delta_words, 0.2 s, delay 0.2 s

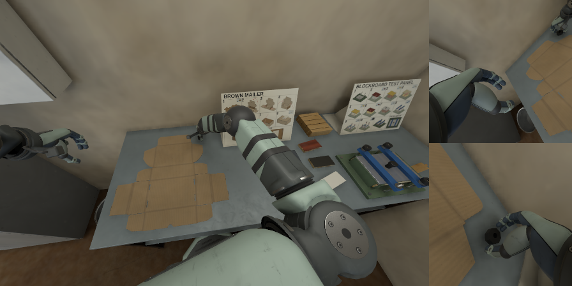R -83 671 561, 0 100 -1, -26 1 97, 45, tips 13 11 104, 20 68 105, 5 69 105, -8 33 55. L -389 347 227, 0 100 1, 23 1 -97, 36, tips 12 -15 104, 20 -63 105, 6 -63 105, -8 -34 55. Base. Head -23 53. Camera 695, 0 80 60, 100 0 0

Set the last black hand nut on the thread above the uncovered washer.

R down 4 tipaway 0 close 3t500502500i500498500m500498500r500500500 L right 0 tipaway 0 close 1t500500500m500500500r500500500 B500500500
